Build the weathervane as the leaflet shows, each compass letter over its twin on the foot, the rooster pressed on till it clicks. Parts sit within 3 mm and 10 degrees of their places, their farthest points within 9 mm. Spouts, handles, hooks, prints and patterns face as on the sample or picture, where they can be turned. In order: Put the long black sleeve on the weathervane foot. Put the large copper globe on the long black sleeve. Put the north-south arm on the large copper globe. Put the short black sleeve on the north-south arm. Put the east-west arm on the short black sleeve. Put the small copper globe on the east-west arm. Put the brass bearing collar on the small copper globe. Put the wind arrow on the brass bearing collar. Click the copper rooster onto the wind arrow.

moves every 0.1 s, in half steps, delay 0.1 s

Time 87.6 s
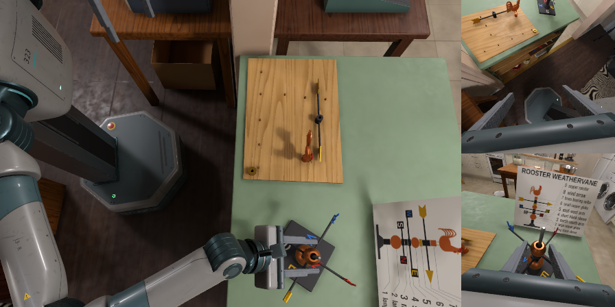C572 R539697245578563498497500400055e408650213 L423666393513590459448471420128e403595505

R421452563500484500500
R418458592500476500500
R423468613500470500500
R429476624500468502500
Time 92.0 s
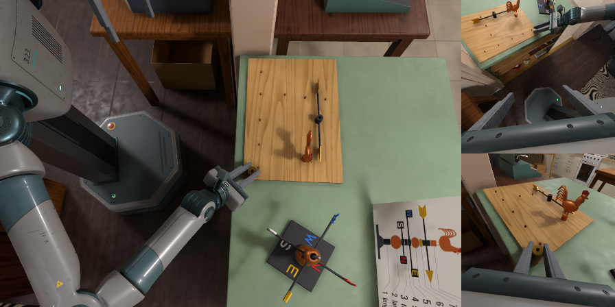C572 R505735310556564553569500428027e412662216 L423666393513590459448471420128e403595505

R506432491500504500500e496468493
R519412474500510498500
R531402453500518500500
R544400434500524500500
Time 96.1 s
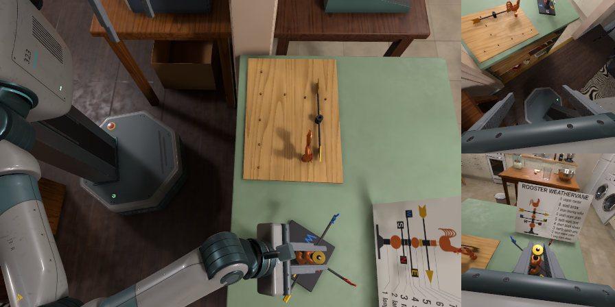C572 R540680244576564498497500400027e410646214 L423666394513590459448471420128e402595505

R498544502e500506500
R496528503e500500500
hold
hold
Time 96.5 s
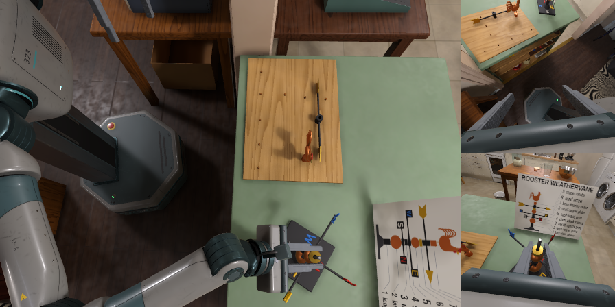C572 R540689244577564498497500400027e409648213 L423666393513590459448471420128e402595505

hold
hold
R498498502500500500515
hold
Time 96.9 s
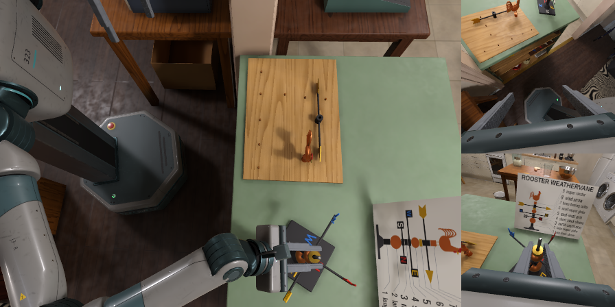C572 R540690244577564498497500400027e409647213 L423666393513590459448471420128e403595505

R498498502
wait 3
R488490502
R478480502
R458462506
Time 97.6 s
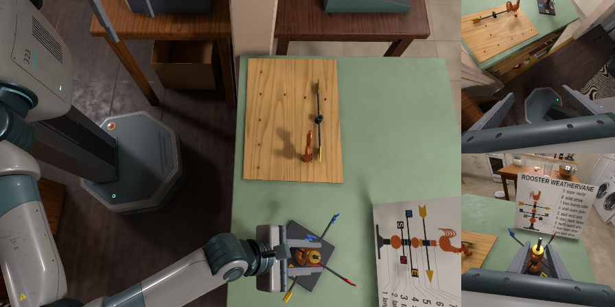C572 R539689244577564498497500400042e408647213 L423666393513590459448471420128e403595505

R442448514500498500503
R437446533
R446452558500496500500
R470472587500496500500
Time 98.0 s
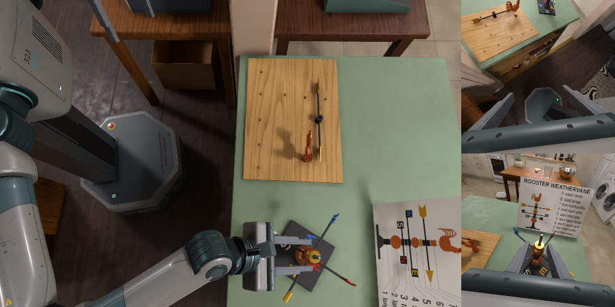C572 R532683246577564498498500400045e403645211 L423666393513590459448471420128e403595505

R495494607500494500500
R518512621500492498500
R529522625500492498500
R533526626500492498500e587512546
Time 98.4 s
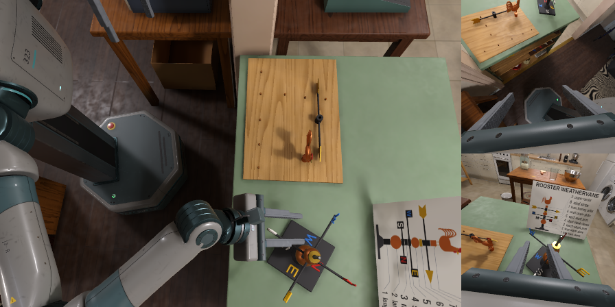C572 R529680263577564501501500400045e409646213 L423666394513590459448471420128e403595505

R533524626500494498500
R533524626500494498500
R533524626500492498500
R533526626502492498500
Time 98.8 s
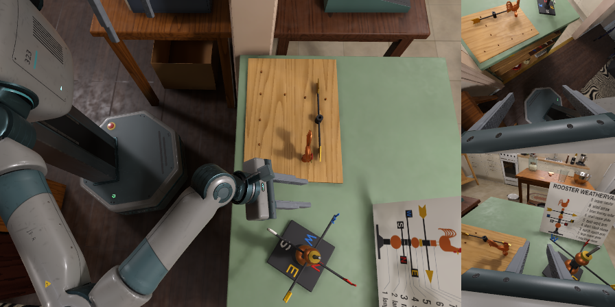C572 R536686287578563504505500400045e427649224 L423666393513590459448471420128e402595505

R533528624502492498500
R533526626502492498500e581524578
R533526626500492498500e580520584
R533528624500494498500e577522589
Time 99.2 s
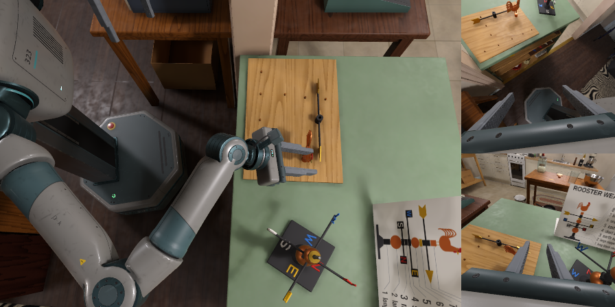C572 R543691308578562508510500401045e441653237 L423666393513590459448471420128e403595505

R533532624500494498500e571522588
R532536622502492498500
R532544618502492498500
R530558610500492498500
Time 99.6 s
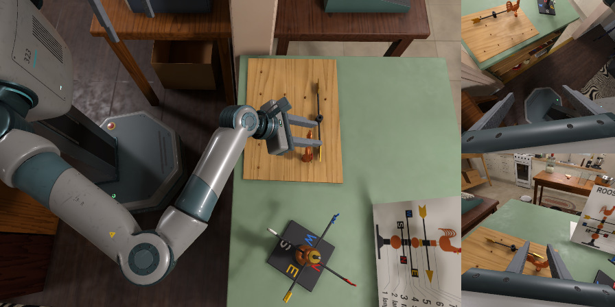C572 R548696327578562511514500401045e450656248 L423666394513590459448471420128e403595505

R527570603500492498500
R521574587500492498500
R516574568502494498500e520544559
R511558545502496498500
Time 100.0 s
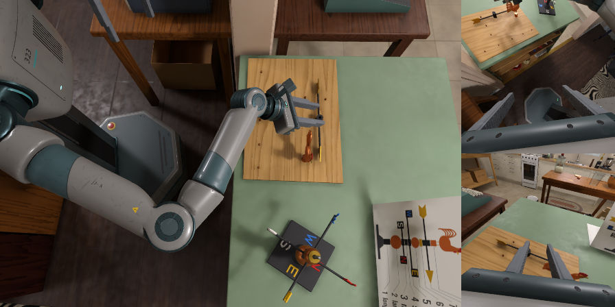C572 R554708345578561514518500402045e457664262 L423666394513590459448471420128e402595505

R505540526
R500520512500498498500
hold
hold
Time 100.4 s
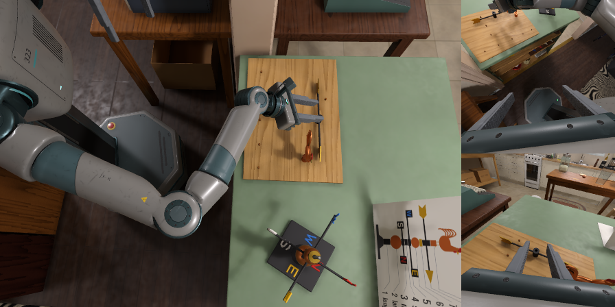C572 R555716351578561516520500402045e458669268 L423666394513590459448471420128e403595505

R498498500
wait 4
R500498498
R499498496
hold
hold
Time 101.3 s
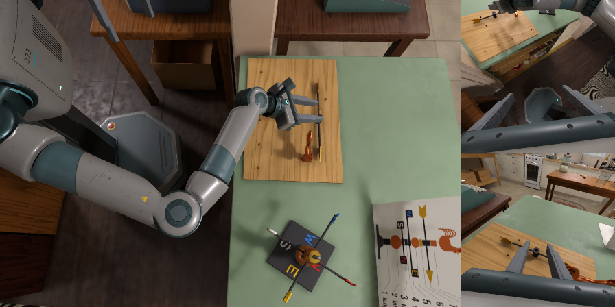C572 R555717351578560516520500402045e458669268 L423666394513590459448471420128e403595505

hold
R502508502
R509520502
R517542505
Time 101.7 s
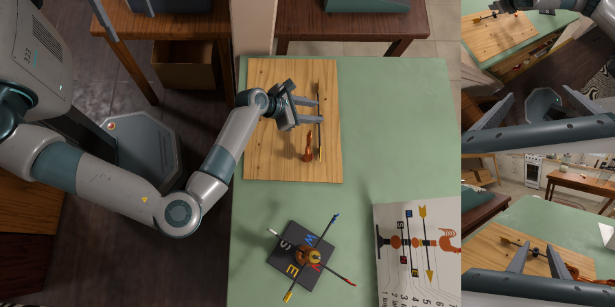C572 R556717351578560516520500402045e458669268 L423666394513590459448471420128e403595505

R526556507
R526558507
R521548504
R513532504
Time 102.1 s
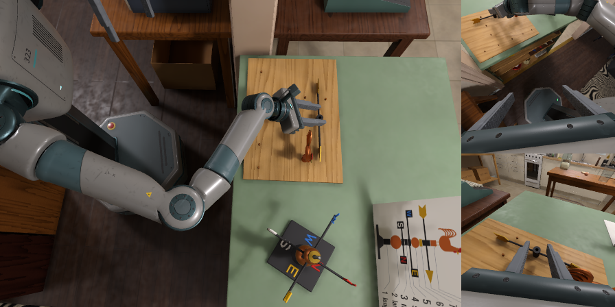C572 R560727352578561516520500402045e459674272 L423666394513590459448471420128e403595505

R506520501e503508514
Re504502509
R500502500
hold
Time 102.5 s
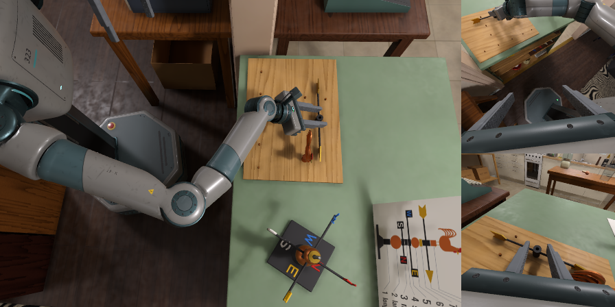C572 R562730352578560516520500402045e459676274 L423666394513590459448471420128e402595505

R498498500
hold
R498498500500500500460
R498498500502500500460
R498498498502500500460
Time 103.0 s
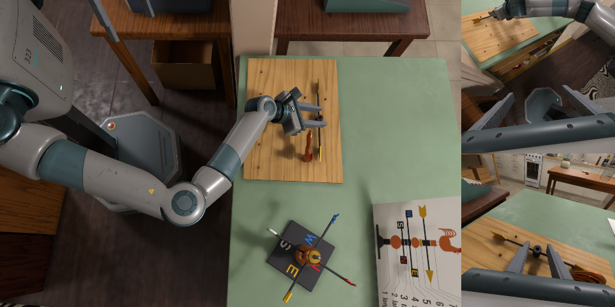C572 R562731353578560516520500402043e459676274 L423666394513590459448471420128e402595505

R498498498500500500480
R498496498
R498486500
R498472500
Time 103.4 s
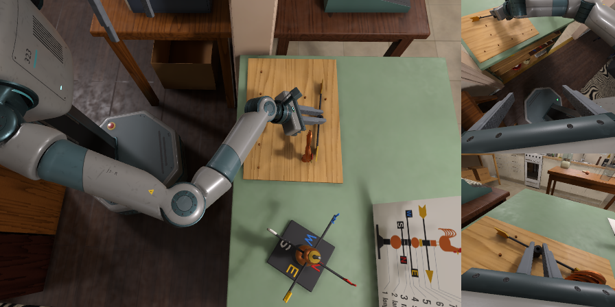C572 R562731352578560516521500402020e459676274 L423666394513590459448471420128e402595505

R498444498
R497422496e508458490
R496394489500502500500e509442484
R496378478500504500500e508434480
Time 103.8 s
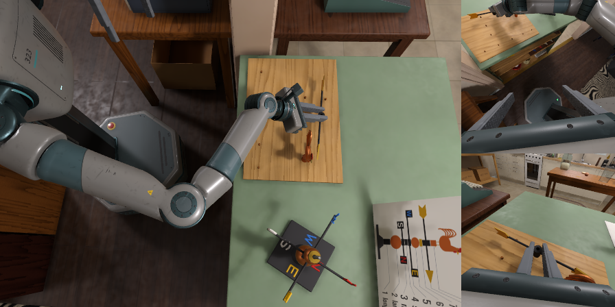C572 R562724352578560516520500402020e460673273 L423666394513590459448471420128e402595505

R493370465500506500500e502432471
R493372453500506500500e497434464
R489380435500508500500e489438453
R488390419500512500500e484444450
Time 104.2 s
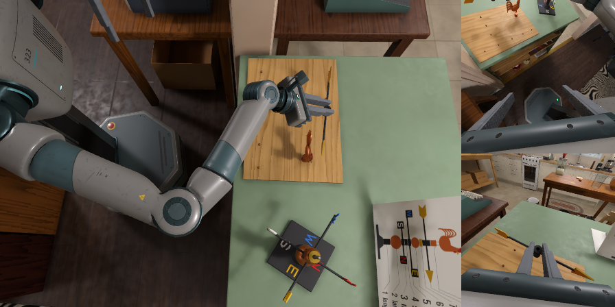C572 R561703347578560514518500402020e460661267 L423666394513590459448471420128e402595505

R484404401500514500500e477454443
R482418389500516500500e469460437
R482430379500518500500e465466436
R481438375500518498500e460470434
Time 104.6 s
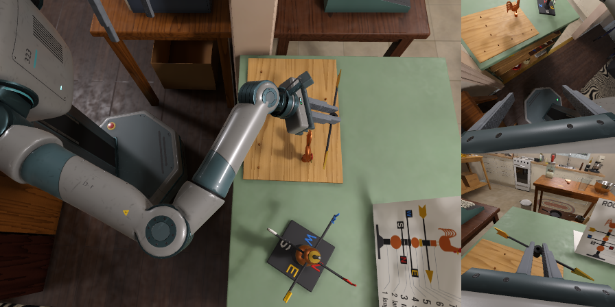C572 R559686332579561508510500401020e456652257 L423666394513590459448471420128e402595505

R481444373500520500500e457476435
R481448371500520500500e455476436
R481448371500520500500e453476440
R478450370500520500500
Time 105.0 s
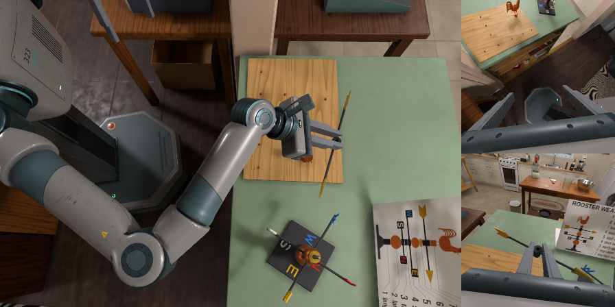C572 R556676310580560500499500400020e448647245 L423666394513590459448471420128e403595505

R478452368500518500500
R478460368500518500500
R479466365500520498500
R477472366500520498500
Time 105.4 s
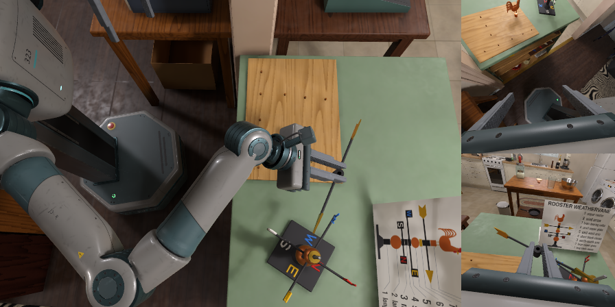C572 R552668284579560490487501401020e437643232 L423666394513590459448471420128e402595505

R477478364498520500500e448492455
R477484364498518500500e449490457
R479490372500518500500
R480494388500516500500
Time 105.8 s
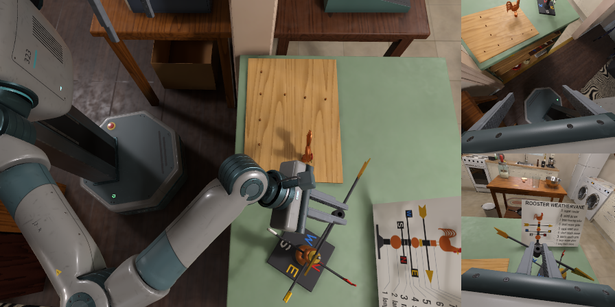C572 R549665260577560481476500403020e428642224 L423666393513590459448471420128e403595505

R484498418500512500500
R489498447498508498500
R495498473
R496496489
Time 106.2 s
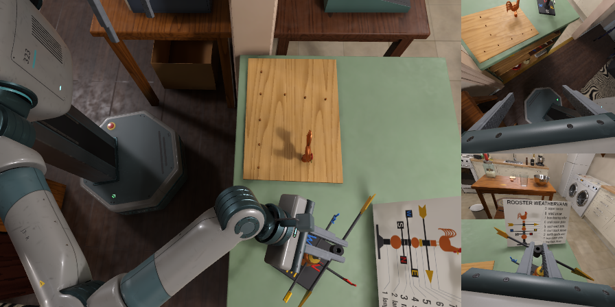C572 R547665247576560476470500405020e424642221 L423666393513590459448471420128e403595505

R495496497500502500500
hold
hold
hold
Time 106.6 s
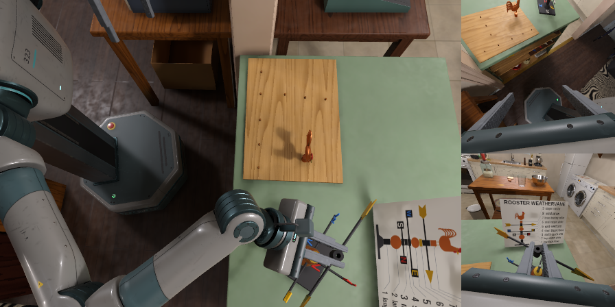C572 R547665245576560475468500405020e423643221 L423666393513590459448471420128e403595505

hold
hold
R497494505
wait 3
R490496500500496500500
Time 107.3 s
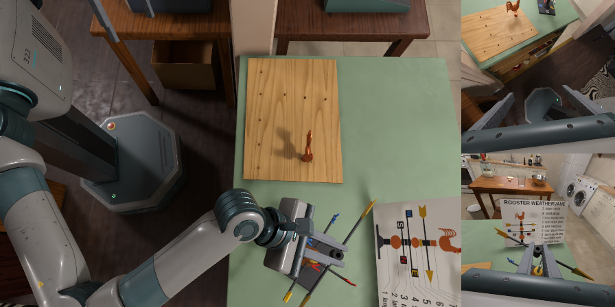C572 R547665245576560475468500405020e423642221 L423666393513590459448471420128e403595505

R479498498500492500500
R464502495500486500500
R456508494500484498500
R462516495500486500500
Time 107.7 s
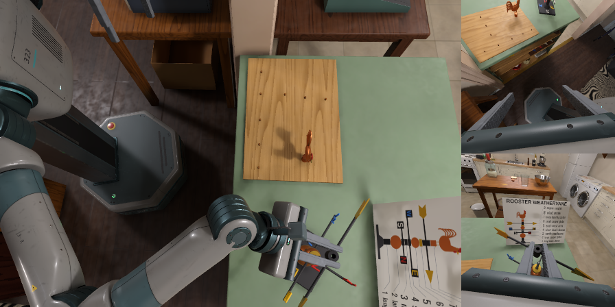C572 R543665245577560479473500404020e420643219 L423666393513590459448471420128e403595505

R477522498
R492524502
R496526503
R498534502
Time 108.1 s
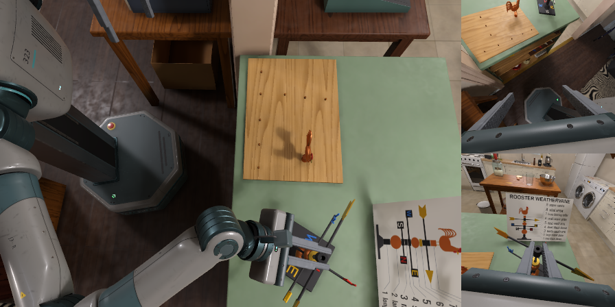C572 R540670244578560482478500402020e414644216 L423666393513590459448471420128e403595505

R496542501
R498552502
R496550503
R496538503
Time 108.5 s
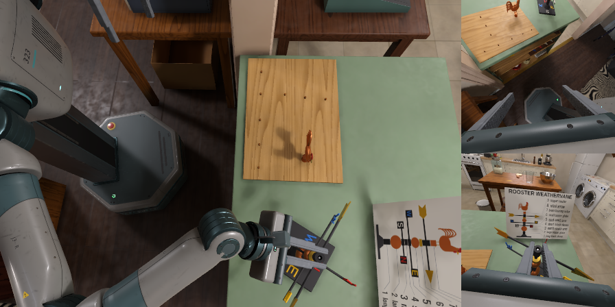C572 R540677244578560482478500402020e413646215 L423666393513590459448471420128e403595505

R496524503
hold
hold
hold
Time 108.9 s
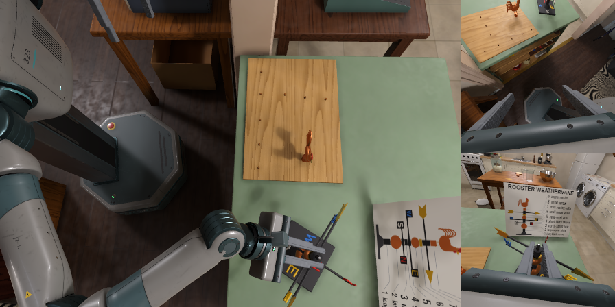C572 R540682244578560482478500402020e413647215 L423666393513590459448471420128e403595505

R498498502500500500516
hold
hold
hold
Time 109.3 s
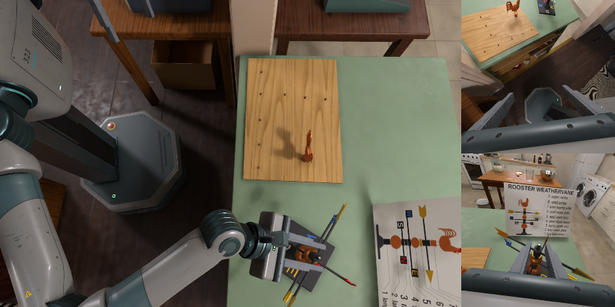C572 R540682244578560482478500402036e413647215 L423666393513590459448471420128e403595505

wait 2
R487488505
R477482509
R462474522500498498500
R453476542500494498508
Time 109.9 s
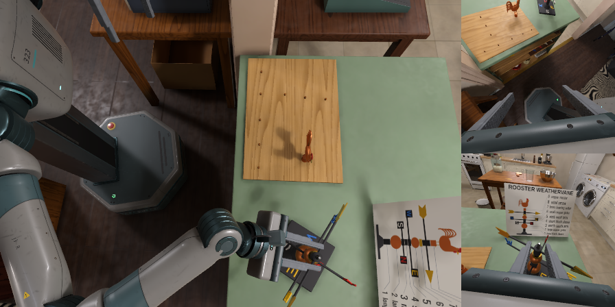C572 R537680245578560482478500402036e411647214 L423666393513590459448471420128e403595505

R457494572500490500500e497492496
R470518598500486500500
R489542618500484500500
R501556626500482500500
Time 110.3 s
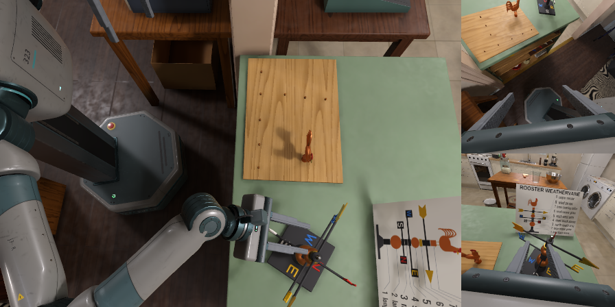C572 R531681257579560487484500401044e410646214 L423666393513590459448471420128e403595505

R507562627500482500500
R508562625500480500500
R507564625500480500500
R507566625500480500500e562530545
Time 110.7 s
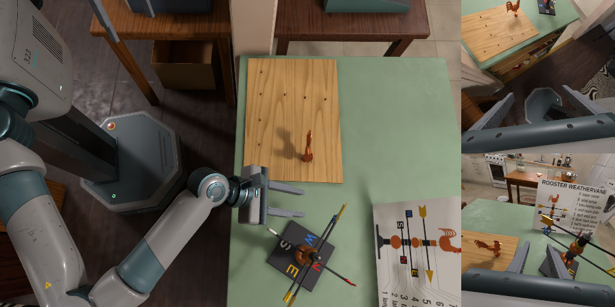C572 R533692278580560495495500400044e419651219 L423666393513590459448471420128e403595505

R508570623500480500500
R507576619500480500500
R508584611500480500500
R504590603502480500500
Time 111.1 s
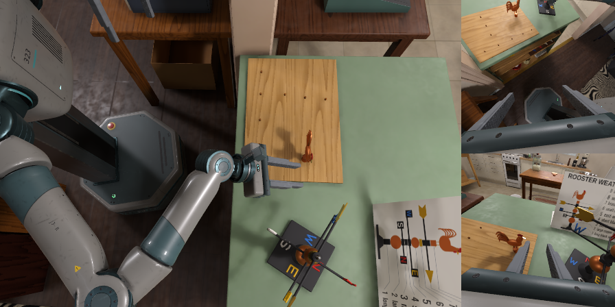C572 R535705299580560505506500400044e429656227 L423666394513590459448471420128e403595505

R503592589502482500500e537548544
R502586573500484500500
R502566551500488500500
R500546531500492500500
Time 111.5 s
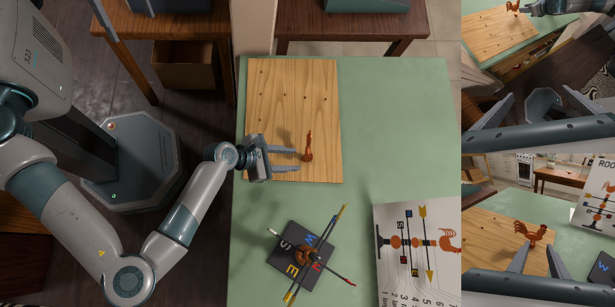C572 R536721314579560513516500401044e436665234 L423666394513590459448471420128e403595505

R499522515
hold
R496500503500498500500
hold
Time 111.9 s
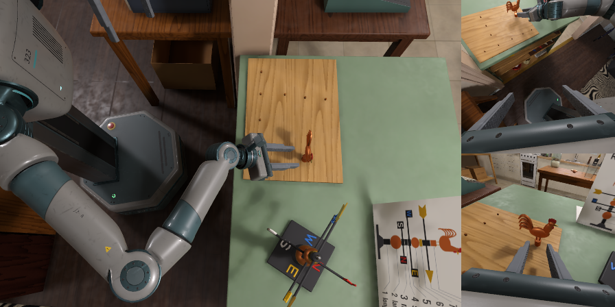C572 R536725317578560515519500402044e437668237 L423666394513590459448471420128e402595505

R498498500
hold
hold
R498498500
hold
R498500498
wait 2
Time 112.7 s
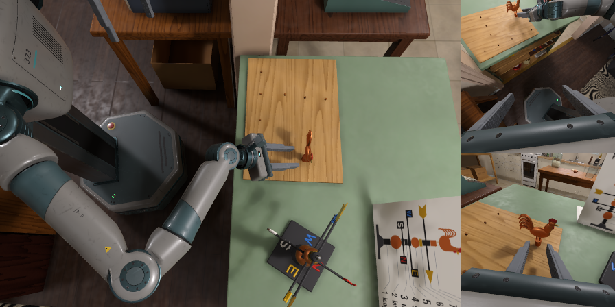C572 R536725317578560516520500402044e437668236 L423666394513590459448471420128e402595505

hold
R507504503500496500500
R519512504500492500500
R538526507500488500500
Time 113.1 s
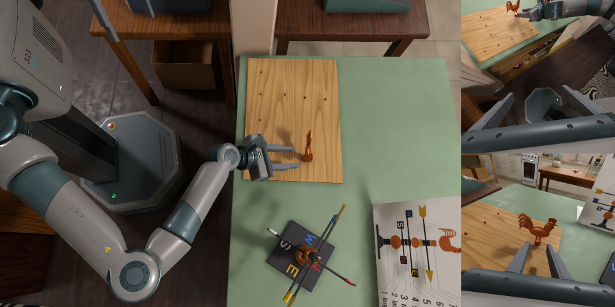C572 R537726317578560516521500402044e437668236 L423666394513590459448471420128e402595505

R551538510500488500500
R549538513
R539532511e522510528
R526520509
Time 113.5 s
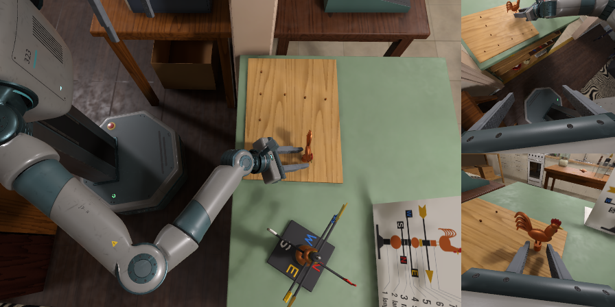C572 R545732318577560521527500404044e440671240 L423666394513590459448471420128e402595505

R515510505
R507502505
R502500502
hold
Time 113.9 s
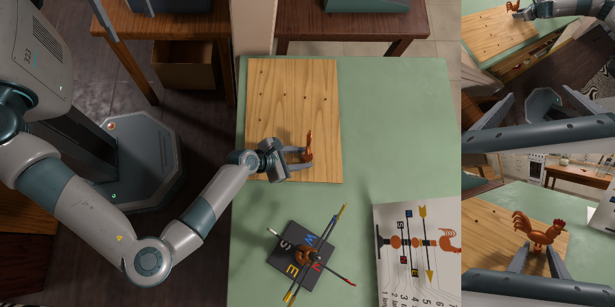C572 R548735319577560521527500404044e442671243 L423666394513590459448471420128e402595505

hold
hold
R498498500500498500460
R498498500500498500460
R498496500500500500474
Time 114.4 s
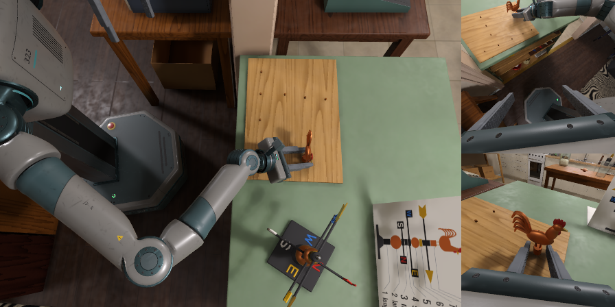C572 R548735319577560521527500404026e442671243 L423666394513590459448471420128e402595505

hold
hold
R498486500
R498474500
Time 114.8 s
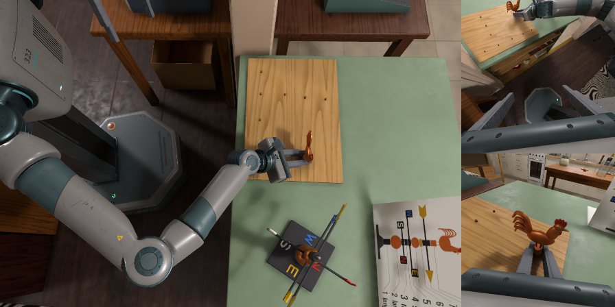C572 R548735319577561521527500404021e442671243 L423666394513590459448471420128e402595505

R498456500
R498442498
R497420496
R498400492500502498500e501448485
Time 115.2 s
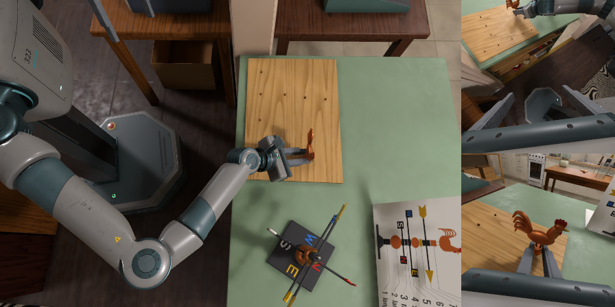C572 R548728319577560521527500404021e442667241 L423666394513590459448471420128e402595505

R498386480500504500500e498440482
R497380466500508500500e491436475
R496380450500512500500e487440474
R495386436500514500500e482446473
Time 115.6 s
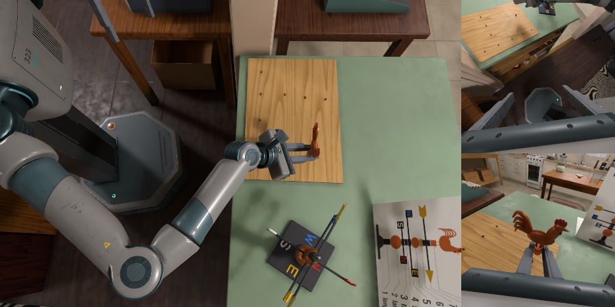C572 R548712316577560520525500403021e441659238 L423666394513590459448471420128e403595505

R496398419500518500500e478452472
R497410403500522500500e469460465
R497424391500526500500e467464466
R497434380500528500500
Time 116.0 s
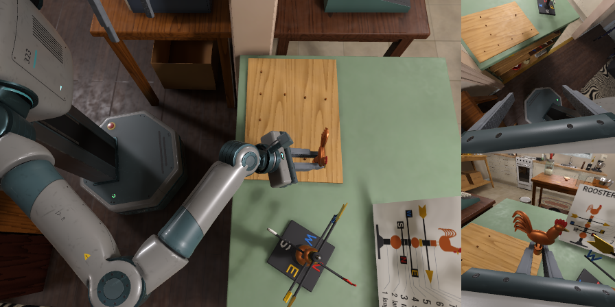C572 R548694303579560512515500401021e437650232 L423666394513590459448471420128e402595505

R496444376500528502500
R497446374500530502500
R495448374498530500500
R495448373498530500500
